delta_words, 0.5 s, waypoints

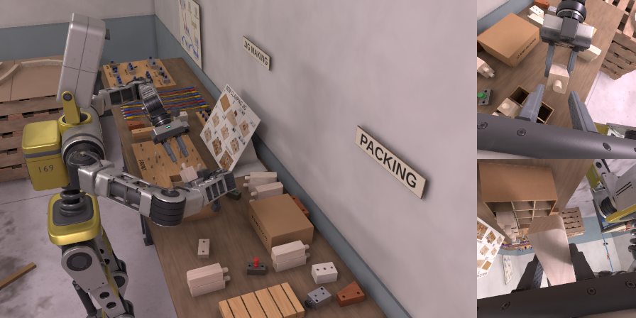R -159 923 1335, -57 48 66, -76 0 -65, 40. L -206 847 1392, 46 72 -52, -75 1 -66, 40. Base. Camera 1136, 0 53 85, 100 0 0

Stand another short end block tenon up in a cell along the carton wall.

R right 0 tipaway 0 close 10 L right 14 down 24 near 18 tipleft 1 B500500500
